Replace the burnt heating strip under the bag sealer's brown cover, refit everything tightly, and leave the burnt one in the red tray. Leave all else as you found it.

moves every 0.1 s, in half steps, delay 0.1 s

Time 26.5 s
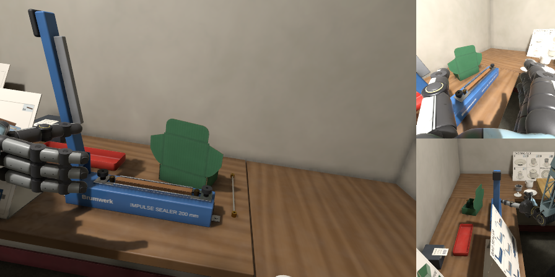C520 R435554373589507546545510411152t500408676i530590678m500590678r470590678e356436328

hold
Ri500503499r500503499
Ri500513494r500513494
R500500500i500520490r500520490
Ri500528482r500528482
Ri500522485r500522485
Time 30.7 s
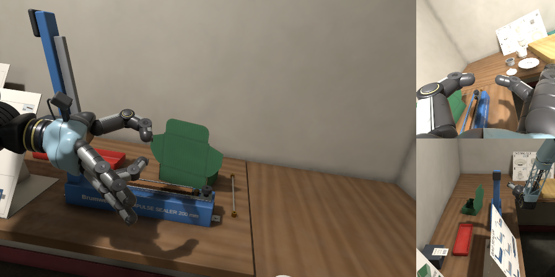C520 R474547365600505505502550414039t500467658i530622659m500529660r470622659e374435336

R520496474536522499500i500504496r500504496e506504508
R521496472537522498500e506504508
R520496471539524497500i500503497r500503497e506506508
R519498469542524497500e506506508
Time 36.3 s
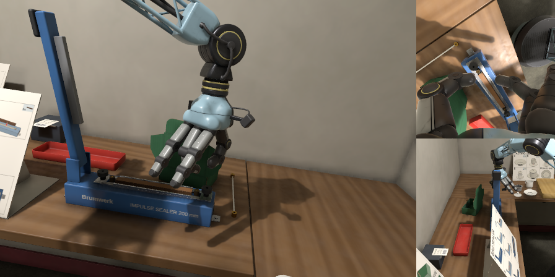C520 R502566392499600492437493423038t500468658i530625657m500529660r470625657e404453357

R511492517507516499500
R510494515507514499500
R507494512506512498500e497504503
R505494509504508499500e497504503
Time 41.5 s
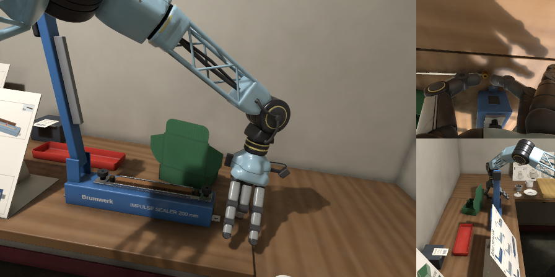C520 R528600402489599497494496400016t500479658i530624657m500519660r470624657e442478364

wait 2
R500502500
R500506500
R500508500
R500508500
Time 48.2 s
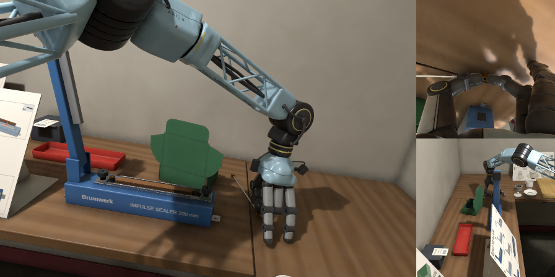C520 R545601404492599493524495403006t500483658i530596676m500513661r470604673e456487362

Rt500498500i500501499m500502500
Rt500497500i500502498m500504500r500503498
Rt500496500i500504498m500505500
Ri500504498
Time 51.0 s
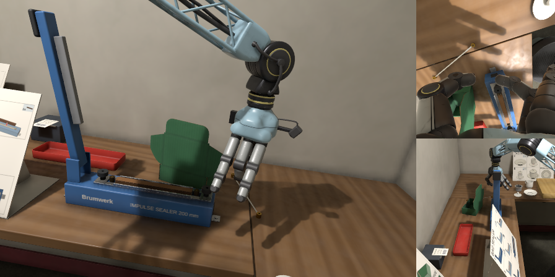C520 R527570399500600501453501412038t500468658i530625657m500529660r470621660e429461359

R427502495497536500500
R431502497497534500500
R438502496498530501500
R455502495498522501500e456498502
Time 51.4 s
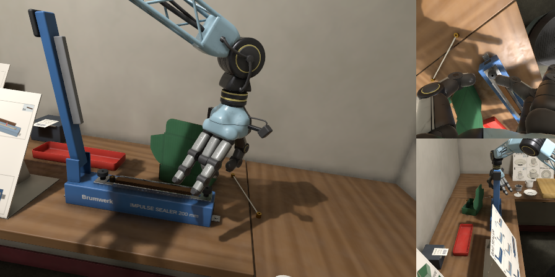C520 R512570398501600501432501427038t500468658i530625657m500529660r470621660e415457359

R469502497498514501500
R482500499498508501500
hold
R500500500500500500500
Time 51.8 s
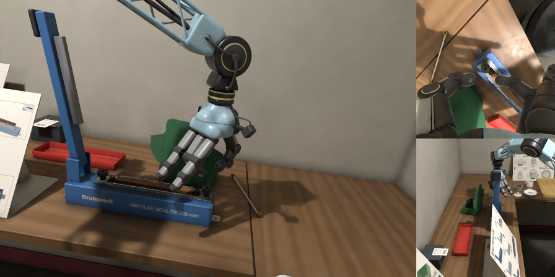C520 R506571397500600500425500434038t500468658i530625657m500529660r470621660e408456359

hold
hold
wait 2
R500510500
R500522500
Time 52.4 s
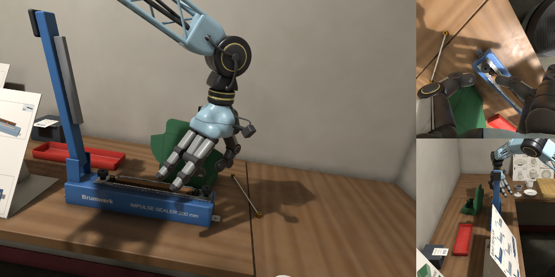C520 R506571397500600500425500434038t500468658i530625657m500529660r470621660e408456359

R500534500
R500538500
R502538499
R502534499
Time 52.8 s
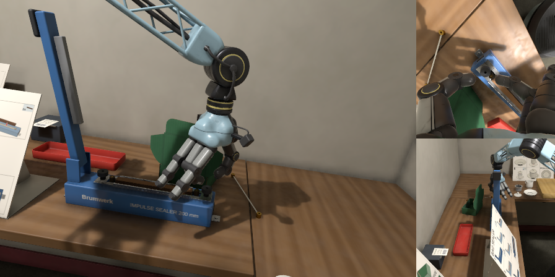C520 R506577397500600500425500433038t500468658i530625657m500529660r470621660e409459361

R499526498
R499520498
R500518500
R500516500t500502500m500498500r500503497
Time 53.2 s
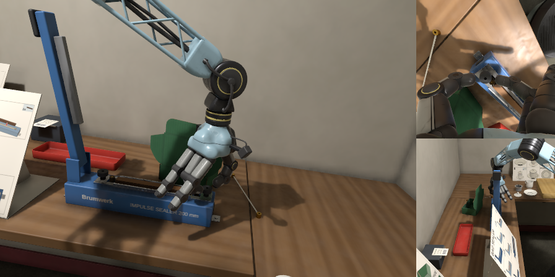C520 R506583397500600500425500433038t500468658i530625657m500529660r470621660e410462362

R500510500t500506500m500495500
Rt500509500m500491500
Rt500511500m500489500
Rt500510500m500489500
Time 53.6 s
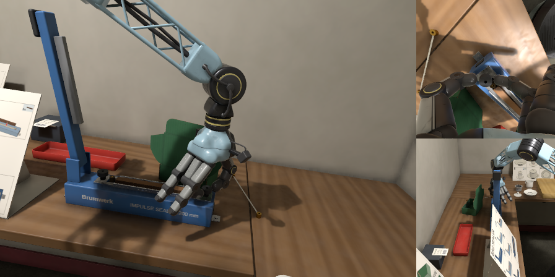C520 R506585397500600500425500433030t500472658i530625657m500525660r470621661e411463363

Rt500501500m500499500
Rt500502496i500498502m500488493r500502498
Rt500510492i500494505m500476485r500499501
R500500500500496500500t500516488i500491508m500469478r500495504
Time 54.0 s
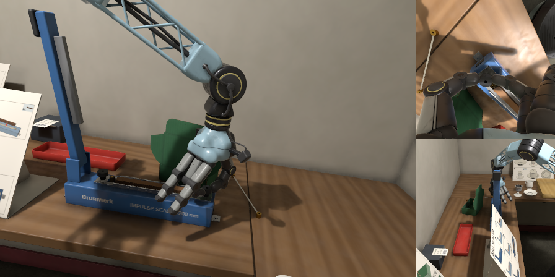C520 R506585397500600500425500433022t500476659i530625657m500521661r470620661e411463363

R501498502500486500500t500516490i500492507m500471481r500493505
R501498502500474500500t500519490i500492506m500469481r500492506
R500496503500456500500t500518491i500492506r500492505e509488492
R500496503500440500500i500494505r500492505
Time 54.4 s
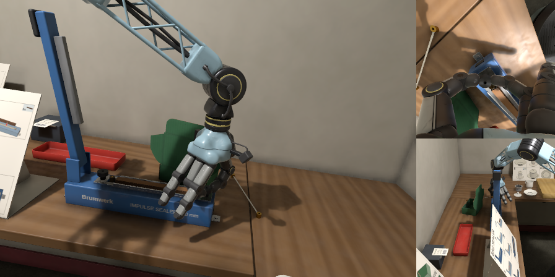C520 R506586397500600500432500427019t500477656i530615665m500519659r470613667e412462362

R498498504500426500500t500518490
R497498503501416502500i500499500m500471482r500493504
R495498504501406502500i500497501r500494503e525470477
R494498502500402500500i500495503r500494503
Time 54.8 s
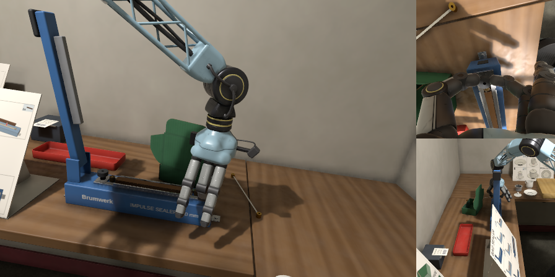C520 R507586397500600500475500403017t500477657i530608670m500517659r470605672e416457359

R493498501502404499500i500493504r500496502
R493498498503410500500i500493504r500496502
R492498496501432502500
R493498495500454500500t500514493i500499501m500478488
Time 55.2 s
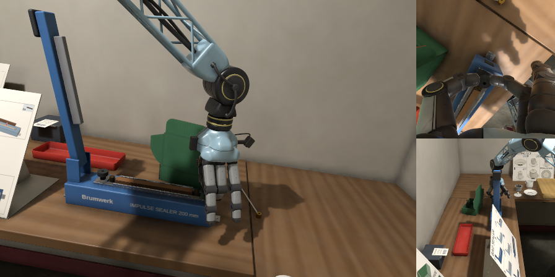C520 R507585398500600500540500409017t500477657i530601674m500517659r470599675e423452354

R493498495500476500500t500505498i500502499m500492497r500501500
Rt500499500m500499500r500502499
Ri500502499m500500499
Rt500500499m500500499
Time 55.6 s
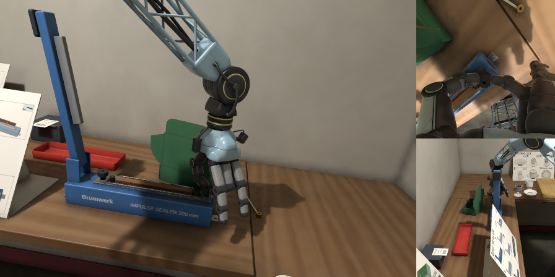C520 R507585398500600500559500419020t500475658i530601674m500518660r470598675e425450353

Rt500500499m500500499
R496500495t500498499m500502499
Rt500494500i500507495m500508500r500509495
Rt500494500i500512492m500509500r500516490
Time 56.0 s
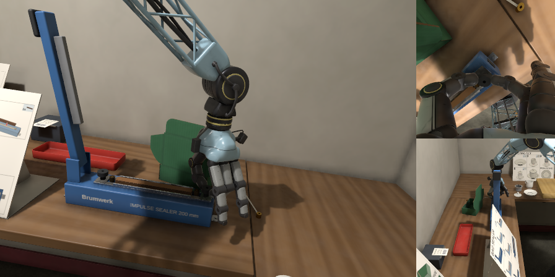C520 R507585398499600500559500419024t500473658i530603673m500520659r470599675e425450352

Rt500494501i500517488m500507501r500516490
Rt500499501i500514489m500503501r500515489
Rt500502500i500510492r500511491
Rt500503500i500506495m500499500r500508493
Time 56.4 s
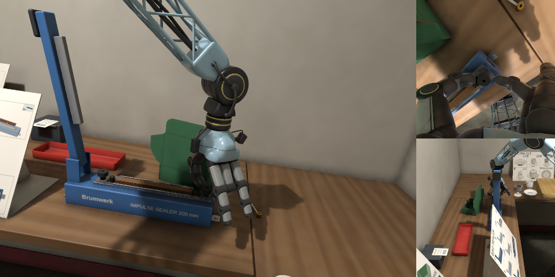C520 R506585397500600500559500419038t500467658i530618663m500528660r470616664e424450352

Ri500504497m500499500r500505496
R500500500500504500500r500503498
R500500500500524500500
R500500500500550500500
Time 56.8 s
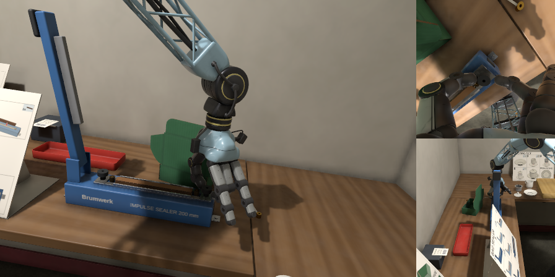C520 R507585397500600500558500418035t500470658i530625657m500528660r470625657e424450352

R500500500499572498500e468524524
R499500498499584498500
R497500500499574498500
R500500500500552500500
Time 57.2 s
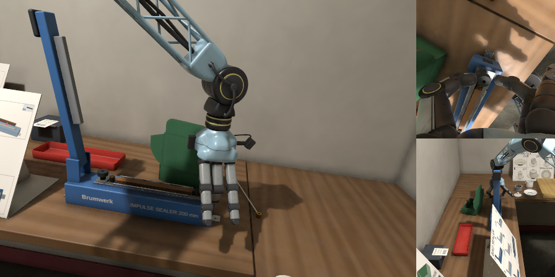C520 R506585397500600500514500401034t500470658i530624657m500528660r470625657e419454356

R502500499500528500500
hold
hold
hold
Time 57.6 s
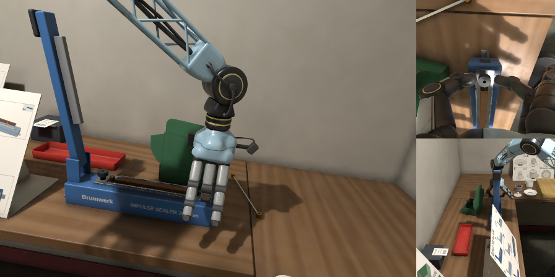C520 R507585397500600500489500401034t500470658i530624657m500528660r470625657e417456358

hold
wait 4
R487500506
R476498515503500500500
R475496526512500498500
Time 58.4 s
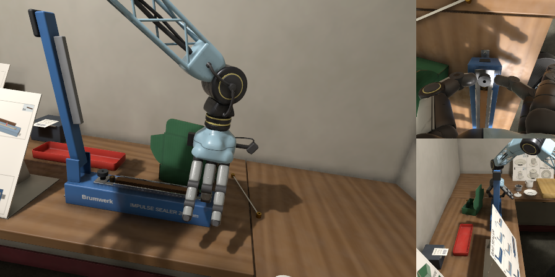C520 R506585398500600500489500401034t500470658i530624657m500528660r470625657e416456358

R487494531522500498500
R511496517519500498500
R532496502
R547500498m500495499
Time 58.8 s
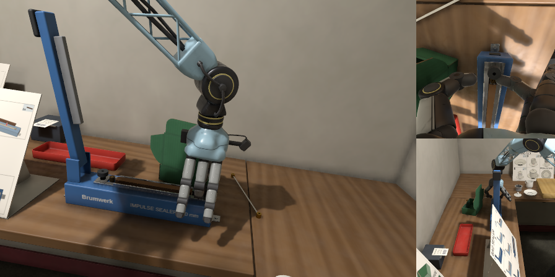C520 R503584402501599511489511401039t500470658i530624657m500532661r470625657e416451355

R553500496497498500500m500492498
R534504472488498502500m500488497e513524516
R504506448478500502500m500490497
R477502459483500501500m500497499
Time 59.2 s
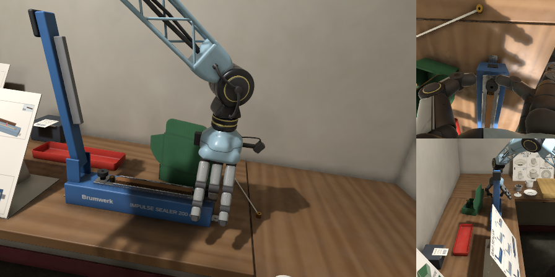C520 R511585400501600508489508401035t500470658i530624657m500528660r470625657e421454356

R464500488m500501501
R454500504m500503501
R450502505
R470498527510498500500t500504498
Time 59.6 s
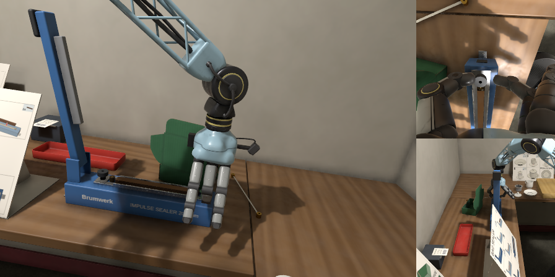C520 R506585395500600501489501401036t500467659i530624657m500526660r470625657e416454357

R497496551522500498500t500504498
R523494541519500498500t500502499
R537498511
R548498499t500500501
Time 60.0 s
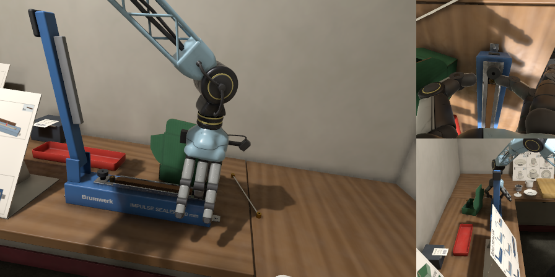C520 R503584402501599510489510401037t500470657i530624657m500531661r470625657e416452355

R553502496498498501500m500492499
R530504473490498503500m500489498
R503504449480500504500m500491497e490520516
R477502459483500501500m500498499e472510513
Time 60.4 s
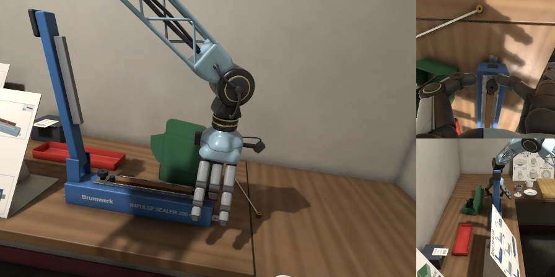C520 R511585400501600508490508401035t500470658i530624657m500528661r470625657e421454356

R463502489m500501500e467500506
R456502502
R451502503500500500500t500502499m500502501
R470498527512500498500t500504498
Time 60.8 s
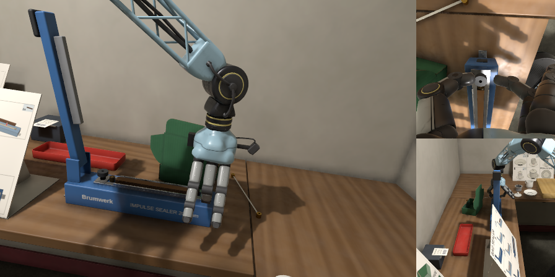C520 R505585395500600501489501401037t500467659i530624657m500526660r470625657e416454357

R496494552522500498500t500505498
R523496541517498499500t500502499
R537500511
R548500499t500499500
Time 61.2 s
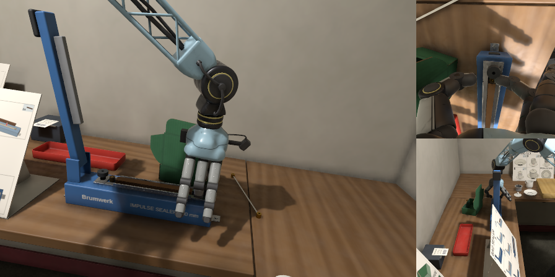C520 R503584402501599510489510401037t500471657i530624657m500531661r470625657e416452355

R553502496500500500500m500492498
R531504472488500502500m500489497
R504504448478500502500m500491497
R476502460483498501500m500498500
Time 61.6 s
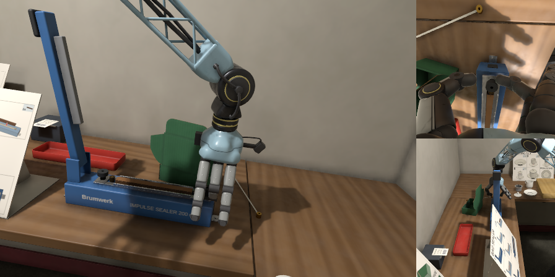C520 R511584399501600508489508401035t500470657i530624657m500528660r470625657e421454356

R463502489m500501501
R456500502m500502501
R451502503500500500500t500503500e463492496
R470498527512500498500t500505499e481488492
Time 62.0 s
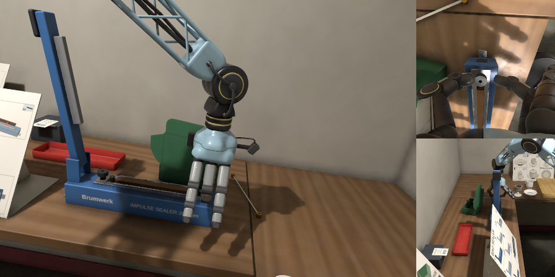C520 R505585395500600501489501401037t500466658i530624657m500526660r470625657e416454357

R496494552522500498500t500505499
R523494541517500499500t500502500
R539500510
R548500499t500499500
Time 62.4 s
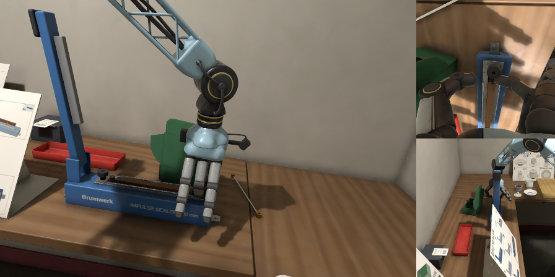C520 R503584402501600510489510401036t500471658i530624657m500530660r470625657e415452355

R553502498500498500500m500493499
R531504475488498502500m500490498
R503506446478500502500m500491497
R477504459483500501500m500497499
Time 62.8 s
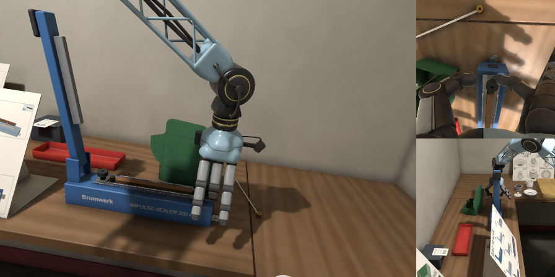C520 R511584400500600507489507401035t500470658i530624657m500529661r470625657e421454356

R464502488m500501500
R456500502
R454502501t500503499
R487502506t500505499e487508506
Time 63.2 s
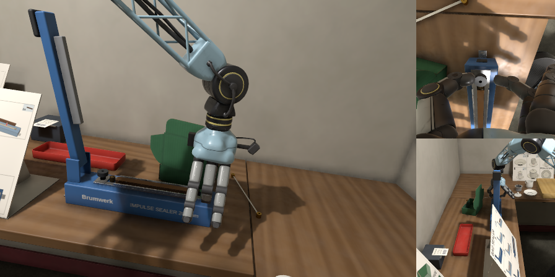C520 R505584395500600500489500401037t500466659i530624657m500527660r470625657e416454357

R522502518t500505499
R529500517t500504499
Rt500501500
hold
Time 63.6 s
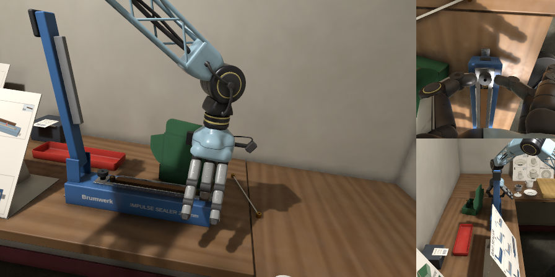C520 R506585398500600500489500401033t500471658i530624657m500527660r470625657e416456358

Rt500499500
hold
hold
hold
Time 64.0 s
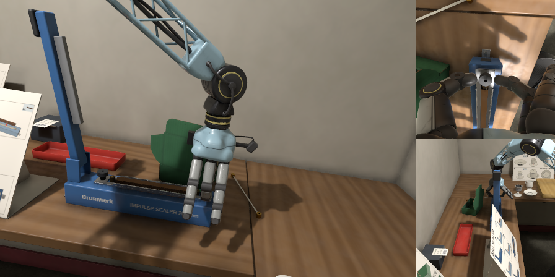C520 R506585398500600500489500401033t500471658i530624657m500527660r470625657e416456358

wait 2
R488500504
R479500509503500500500
R476498522512500498500
R488494530522500498500
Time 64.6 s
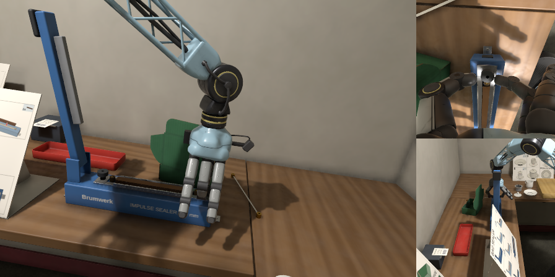C520 R503585399500600502489502401034t500471658i530624657m500527660r470625657e415456358

R511494517519500498500
R534496501
R547500498m500495499
R550502498498500501500m500491498
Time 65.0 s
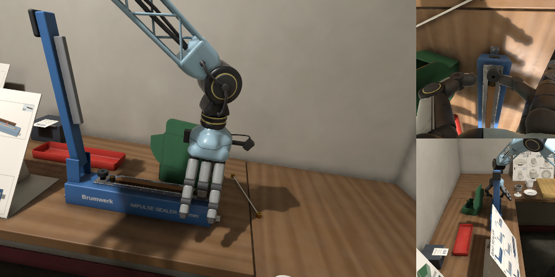C520 R506584402501599511489511401042t500470658i530624657m500536662r470625657e417451355

R530506473487500503500m500488497
R504506448478500502500m500490497
R477502459483498501500m500497499
R464500488m500502501
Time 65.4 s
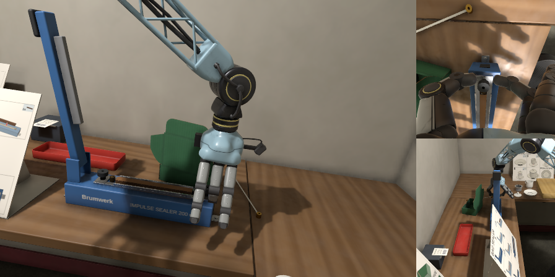C520 R510584395500600502489502401031t500470658i530624657m500525659r470625657e420455357

R456502502
R451502503500500500500e462492500
R470498527512500498500t500504499
R496496552522500498500t500504499
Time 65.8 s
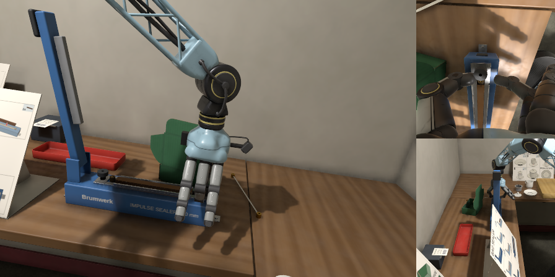C520 R502584396500600502489502401035t500468658i530624657m500527660r470625657e414453357

R524496540517500499500t500502500
R539498510t500500501
R548498499t500499500
R552502497500498500500m500492498
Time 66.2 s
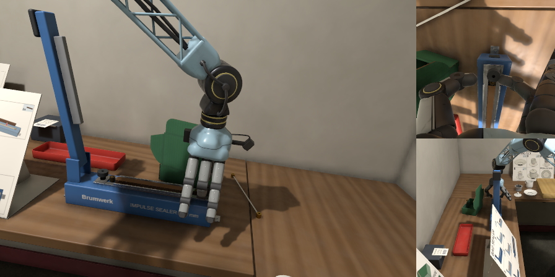C520 R505583402501599511489511401042t500471658i530624657m500536662r470625657e417452355

R530506473488498502500m500489498
R504504448478500502500m500491497
R477502459483500501500m500497499
R464502488m500501500
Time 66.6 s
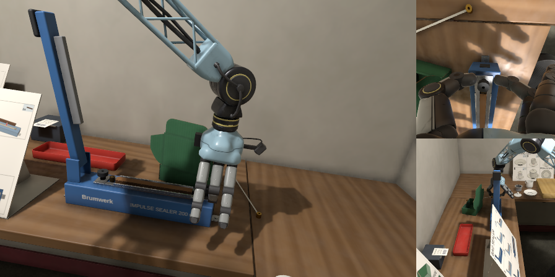C520 R510584395500600502489502401032t500470657i530624657m500525659r470625657e420455357

R456502502
R451502503t500503500m500502501
R470498527512498498500e481488492
R496494552522500498500t500504499
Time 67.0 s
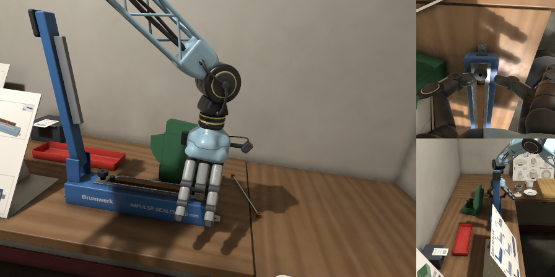C520 R502584396500600501489501401035t500468658i530624657m500527660r470625657e414453357

R523494541517500499500t500502500
R539498510507500499500
R550500498t500499500
R551502500500500500500t500499500m500492498
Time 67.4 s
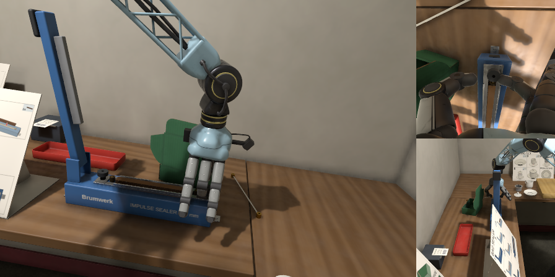C520 R505583402501599511489511401042t500471658i530624657m500536662r470625657e416452355

R514506491488498502500m500489498
R475504476478498502500m500490497
R470502478483500501500
hold
